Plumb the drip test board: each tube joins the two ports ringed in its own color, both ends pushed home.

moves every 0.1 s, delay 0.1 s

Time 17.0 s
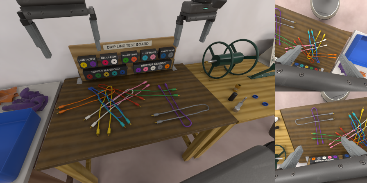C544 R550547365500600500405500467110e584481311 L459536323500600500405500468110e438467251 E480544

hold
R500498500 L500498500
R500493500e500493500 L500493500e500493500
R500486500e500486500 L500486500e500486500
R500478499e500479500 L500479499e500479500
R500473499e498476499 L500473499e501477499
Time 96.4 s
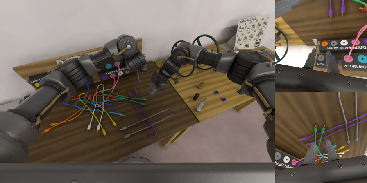C555 R519649356458591493516500401028e594570323 L501629383505581559400500509028e439580327 E500554

L501501498500504500500
L501503496500508500500e486499501
L500506493500514500500e477498501
L501507491500518500500e472499500
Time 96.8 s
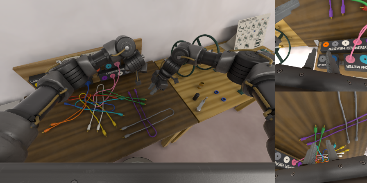C555 R519649356458591493516500401028e594570323 L501629382509581559401500515028e437580327 E500554

L502509489500521500500
L503509489500521500500
L502510490499520500500
L502509490499520500500
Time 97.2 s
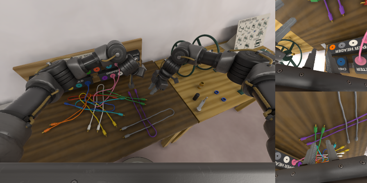C555 R519648356458591493516500401028e594570324 L502633378524581554409499541028e427581326 E500554

L502509490500521500500e479511493
L502509489500521500500e480512492
L502509489500521500500e484507494
L502509489499521500500e486504495
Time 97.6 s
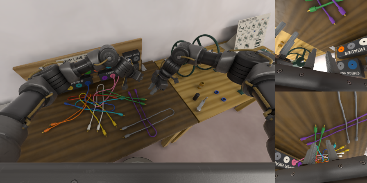C555 R519648356458591493516500401028e594570324 L503637374539581544425499566028e417585323 E500554

L502509489500521500500e488503496
L501509489500520500500e489502497
L501509489500520500500
L500509489499520500500
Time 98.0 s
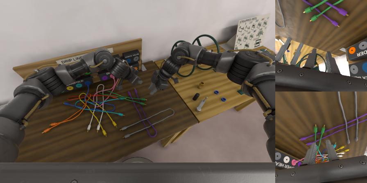C555 R519648356458591493516500401028e594570324 L504640369549581532446499584028e413586322 E500554

L499509489499521500500
L499509488500521500500
L499509489500521500500
L499509489500520500500
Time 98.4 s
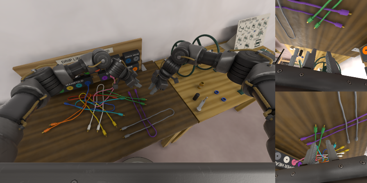C555 R519648356458591493516500401028e594569324 L503643366555581519468500595028e412586322 E500554

L498509489499520500500
L498509488500521500500
L498509489500521501500
L498509489500521501500
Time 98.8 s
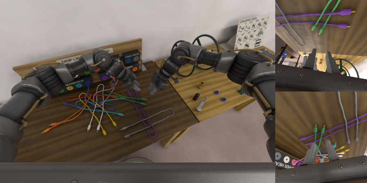C555 R519648356458591493516500401028e594569323 L503647362558581503495500600028e413585323 E500554

L498509489500520501500
L498511489500520500500
L500517487500520500500
L502524488500519500500
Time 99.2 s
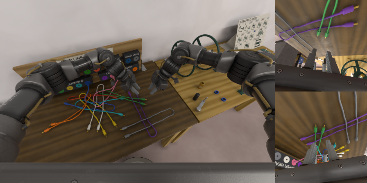C555 R519648356458591493516500401028e594569324 L502652357556582486525500597028e419582325 E500554

L506529490500513500500
L508531493500507501500
L507526495
L506518497
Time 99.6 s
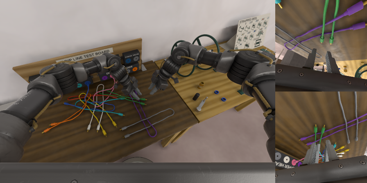C555 R519648356458591493516500401028e594569323 L504663353553582479538500593028e428585325 E500554

L502510499
hold
L500500500
hold
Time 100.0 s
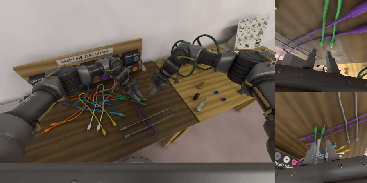C555 R519648356458591493516500401028e594569324 L505665353553582479537500593028e430586325 E500554

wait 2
L504510499500496502494
L509520497501492504500
L511529496501492505500
L509529497502494504500
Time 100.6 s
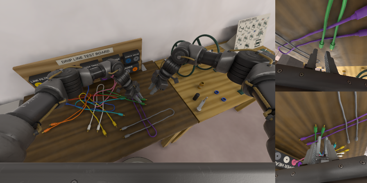C555 R519648356458591493516500401028e594569324 L508671352551584483531500595022e432590323 E500554

L506525498
L504519498
L501510500500499500500
hold
